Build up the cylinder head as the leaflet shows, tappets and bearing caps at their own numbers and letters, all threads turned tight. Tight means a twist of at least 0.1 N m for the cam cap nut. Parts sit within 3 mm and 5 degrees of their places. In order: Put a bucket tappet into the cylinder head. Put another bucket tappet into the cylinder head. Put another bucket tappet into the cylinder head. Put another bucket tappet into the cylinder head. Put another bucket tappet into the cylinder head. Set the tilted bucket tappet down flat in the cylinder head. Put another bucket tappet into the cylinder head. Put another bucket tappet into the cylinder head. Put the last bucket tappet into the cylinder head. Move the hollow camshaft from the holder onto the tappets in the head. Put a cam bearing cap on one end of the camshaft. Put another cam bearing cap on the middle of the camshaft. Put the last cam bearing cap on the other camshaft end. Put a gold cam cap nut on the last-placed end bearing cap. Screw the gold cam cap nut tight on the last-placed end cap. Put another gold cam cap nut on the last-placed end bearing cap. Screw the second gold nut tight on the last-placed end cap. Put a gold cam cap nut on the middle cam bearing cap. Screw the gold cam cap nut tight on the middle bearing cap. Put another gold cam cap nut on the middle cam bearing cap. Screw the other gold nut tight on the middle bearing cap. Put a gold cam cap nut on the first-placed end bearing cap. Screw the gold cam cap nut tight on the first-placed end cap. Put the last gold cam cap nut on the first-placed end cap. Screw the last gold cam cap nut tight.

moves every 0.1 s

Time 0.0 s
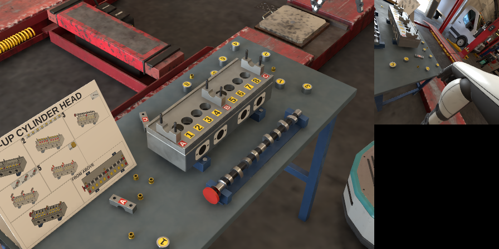C542 R646738669499600500400499508137t521485675i530648677m506649678r482650673l460647646e759688608

hold
R500494500
R500485500
R500479500
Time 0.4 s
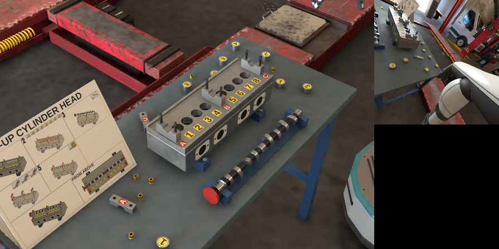C542 R646733669499600500400499508137t521485675i530648677m506649678r482650673l460647646e759688608

R501477500
R501483500
R500492500
R500499500
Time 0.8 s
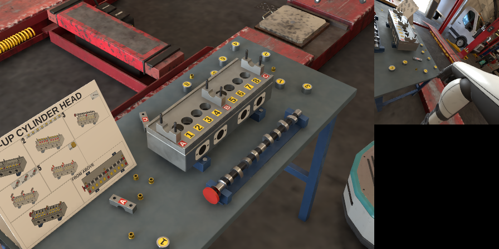C542 R646728669499600500400500508137t521484675i530648677m506649678r482650673l460647646e758688609

hold
hold
R500498500
R500493500e500493500
R501486500e500486500
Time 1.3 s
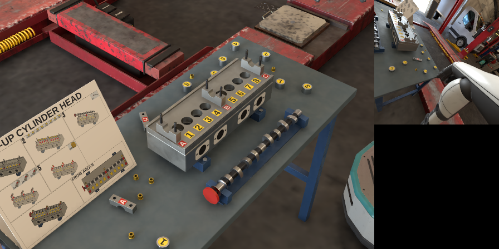C542 R646726669500600500400500508137t521484675i530648677m506649678r482650673l460647646e758687609

R501480500e500481500
R501475500e499480500
R500475500e499479501
R500477500e499479500
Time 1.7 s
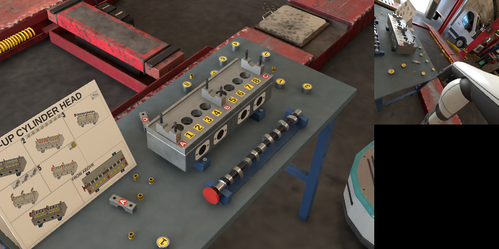C542 R646716669500600500400500508137t521484675i530648677m506649678r482650673l460647646e757679609

R500479500e500479500
R500479500e500479500
R500479500e500479500
R501479500e500479500
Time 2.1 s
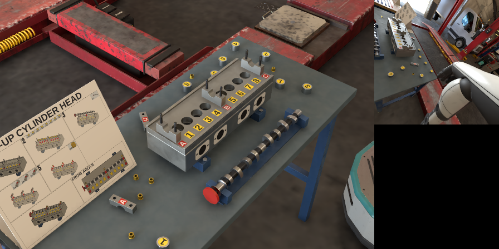C542 R646707669500600500400500508137t521484675i530648677m506649678r482650673l460647646e757669609

R501479499e500479500
R501479499e501479500
R500479500e500479500
R500479500e500479500
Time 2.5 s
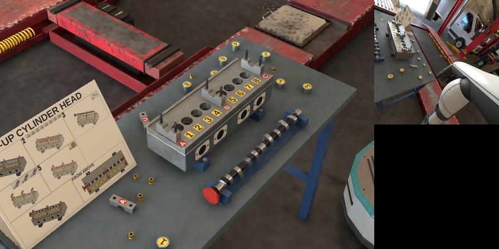C542 R646697669500600500400500508137t521484675i530648677m506649678r482650673l460647646e757660609

R500480500e500479500
R501483500e501479499
R501489500e501483499
hold
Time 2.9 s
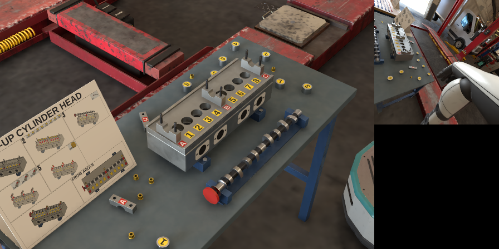C542 R646692669500600500400500508137t521484675i530648677m506649678r482650673l460647646e758652609

hold
hold
hold
hold
hold
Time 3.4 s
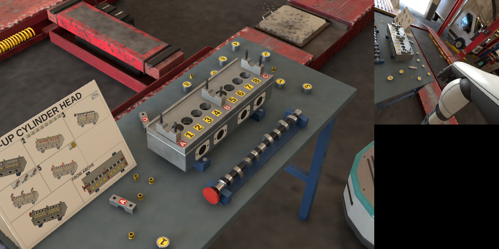C542 R646692669500600500400500508137t521484675i530648677m506649678r482650673l460647646e758652609

B503504500
B507511500
B512519500
B517526500
